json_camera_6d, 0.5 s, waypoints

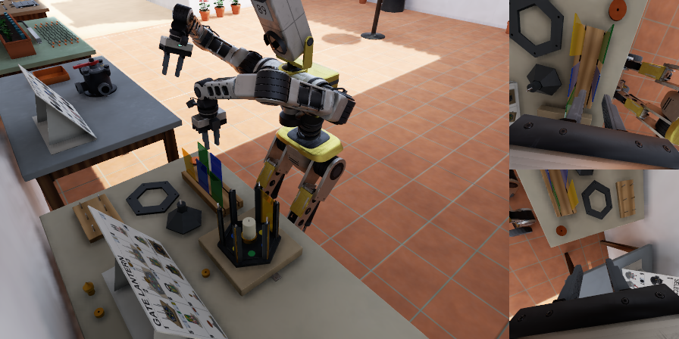R -316 -367 1265, -30 87 39, -74 4 -67, 42. L -152 -92 1194, 1 79 62, 79 -39 48, 30. Base. Camera 873, -1 -79 -62
{"right": {"position": [-0.316, -0.367, 1.265], "rotation": [0.603, 0.484, -0.635, -0.741, 0.045, -0.670], "gripper": 0.042}, "left": {"position": [-0.152, -0.092, 1.194], "rotation": [-0.617, -0.479, 0.625, 0.787, -0.389, 0.478], "gripper": 0.030}, "base": [0.000, 0.000, 0.000]}

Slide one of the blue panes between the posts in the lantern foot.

{"right": {"position": [-0.316, -0.367, 1.265], "rotation": [0.610, 0.480, -0.630, -0.736, 0.048, -0.675], "gripper": 0.042}, "left": {"position": [-0.147, -0.023, 1.244], "rotation": [-0.610, -0.482, 0.628, 0.792, -0.385, 0.473], "gripper": 0.030}, "base": [0.000, 0.000, 0.000]}
